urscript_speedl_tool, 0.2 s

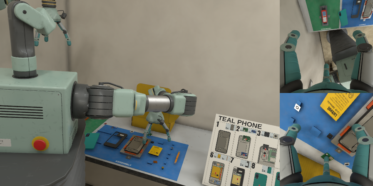R 124 641 1120, 4 99 -13, -98 6 21, 142, tips 0 -80 147, 69 40 147, -69 40 147. L -398 171 1111, 0 100 0, 100 0 7, 142, tips 0 82 147, 71 -41 147, -71 -41 147. Base. Camera 666, 2 33 94, 100 -7 0

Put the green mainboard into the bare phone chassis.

speedl(in_tool([0.014, -0.026, 0.001, 0.00, 0.00, 0.00]), a=5) # right
rq_move(0) # right
set_thumb([0.000, 0.000, 0.000]) # right
set_index([0.000, 0.000, 0.000]) # right
set_middle([0.000, 0.000, 0.000]) # right
speedl(in_tool([0.000, 0.000, 0.000, 0.00, 0.00, 0.00]), a=5) # left
rq_move(0) # left
set_thumb([0.000, 0.000, 0.000]) # left
set_index([0.000, 0.000, 0.000]) # left
set_middle([0.000, 0.000, 0.000]) # left
set_base([0.000, 0.000, 0.00])
